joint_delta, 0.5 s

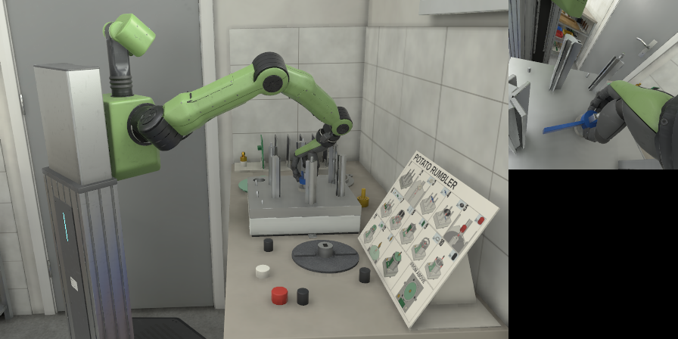R joints -46 137 78 71 53, 470 -363 890, 0 0 -100, -16 99 0, 31, tips 15 23 124, 24 68 125, 7 70 125, -10 44 56. Torso joints 547. Base. Camera -612 -1277 1360, 65 70 -30, 73 -69 -2

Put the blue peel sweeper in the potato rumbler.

R500500498503500485t502527492i498488497m500486495r500500500 T484 B500500500
